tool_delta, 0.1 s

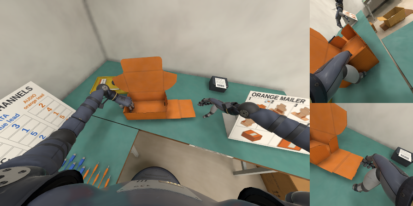R 294 529 362, -46 89 4, -8 -8 99, 71, tips 15 4 125, 21 91 126, 4 90 125, -13 91 122, -27 92 108. L -182 612 413, 13 99 -1, -98 13 12, 3, tips 16 -35 123, 21 -53 125, 3 -52 125, -12 -51 121, -27 -50 109. Base. Head 5 52. Camera 631, 0 78 62, 100 0 0

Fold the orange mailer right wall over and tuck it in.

R464495522500501500489t500511500i500496500m500497500r500499500l500500500 L500500501501500500497t503468484i498519490m502508495r501503498l500500500 B500500500
